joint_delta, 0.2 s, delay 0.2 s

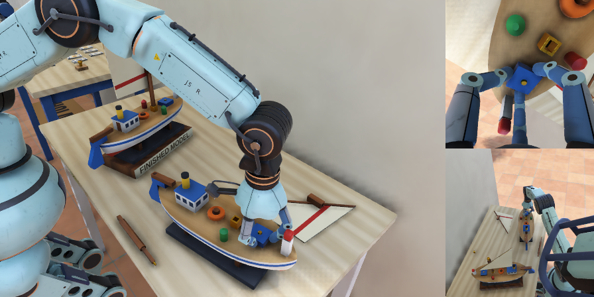R joints 60 52 67 9 57 -76, 309 -552 113, 2 0 -100, 98 20 2, 36, tips 0 -19 146, 26 15 147, -25 15 147. Torso joints 278. Base. Camera -15 -824 614, 53 63 -57, 76 -65 -1

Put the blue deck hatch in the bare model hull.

R499503500500497500498t500498501i499500500m501500500 B500500500
